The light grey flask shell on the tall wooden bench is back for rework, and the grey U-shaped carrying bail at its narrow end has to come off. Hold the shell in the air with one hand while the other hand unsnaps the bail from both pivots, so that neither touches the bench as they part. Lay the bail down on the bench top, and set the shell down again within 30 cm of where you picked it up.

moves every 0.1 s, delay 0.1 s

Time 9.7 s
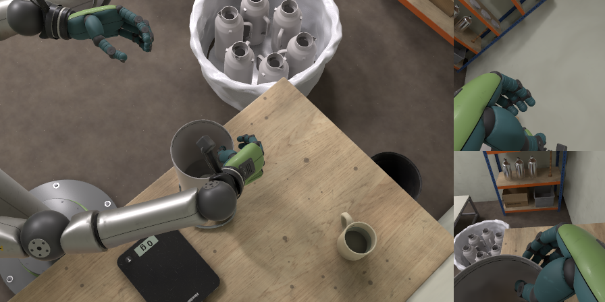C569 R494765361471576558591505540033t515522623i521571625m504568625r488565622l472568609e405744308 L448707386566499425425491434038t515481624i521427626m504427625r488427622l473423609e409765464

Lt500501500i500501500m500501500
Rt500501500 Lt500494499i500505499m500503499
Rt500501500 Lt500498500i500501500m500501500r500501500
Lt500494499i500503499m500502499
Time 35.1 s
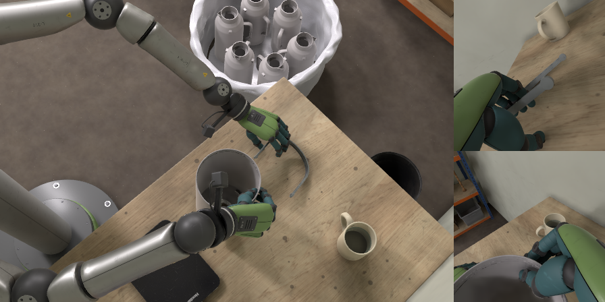C569 R507765334510574566596509475000t515540624i521550625m504551624r487550620l474547608e400754282 L519825381526594478416533542037t515479624i521427626m504427625r487427622l471425609e421748439

L500500501502501507500l507496499e502497489
L500503503502500506500e501503496
L500503502502499506500e501504494
L500502500501499506500r499503499
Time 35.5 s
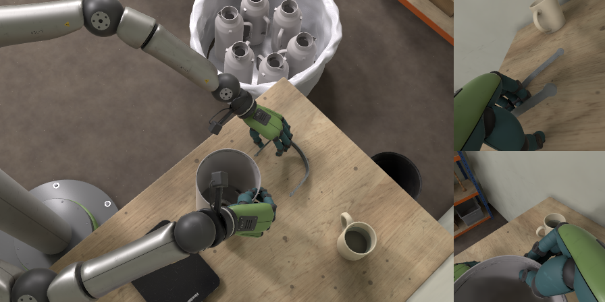C569 R507765334510574566596509475000t515540624i521550625m504551624r487550620l474547608e400754282 L519825382516597481413523544037t515479624i521427626m504427625r488426622l472425609e423744431

L500502499501500508500l507497499
L501503500502501509500
L501502500502501508500r499504499l506497500e501513488
L500501500501500507500e500512492
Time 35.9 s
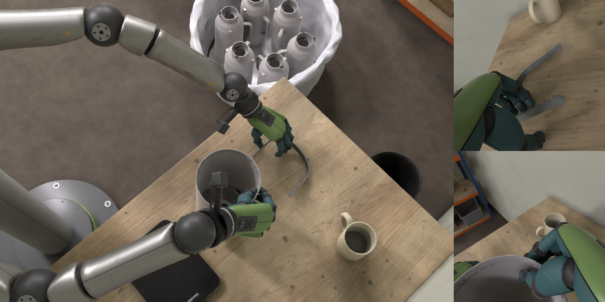C569 R507765333510574566596509475000t515540624i521550625m504551624r487550620l474547608e400754282 L519826382504599484411511545037t515479624i521427626m504427625r488426622l472425609e423746426

Ri497471483m501488493r500500501 L500502500501500504500l505497500
Lr499505499l505498500
Rm500489494 Ll504498500
Rm497494497r500498499 L500500501
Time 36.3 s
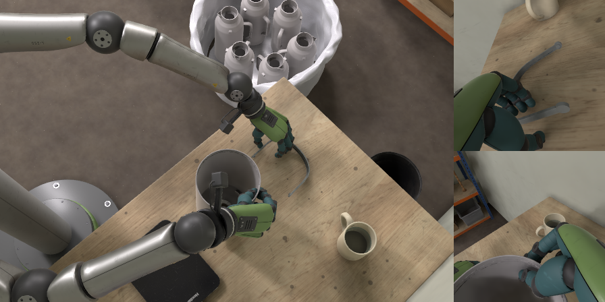C569 R507765333510574566596509475000t516540624i521550625m508551624r487551621l474547608e400754282 L519826382500599485411506545037t515479624i521427626m504427625r488426621l472426610e423749424

Ll505497499
Rm499490494 Ll504497499
Ll509493499
Ll517485496
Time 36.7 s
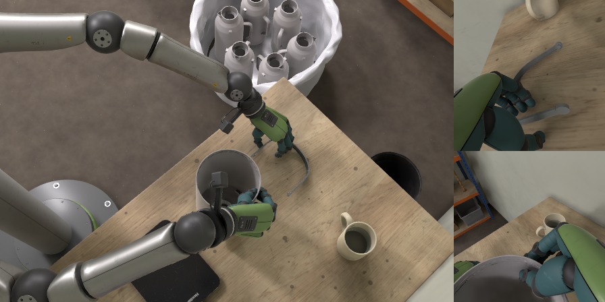C569 R507765334510574566596509475000t515540624i521550625m504552624r487550621l474547608e400754282 L519826382500599485411506545037t515479624i521427626m504427625r488427621l472426609e423749424

Ri497471482m501488494r501498500 Ll514477493
Ll513477492
Ll511477490
Rm499491495r500497499 Ll508479488
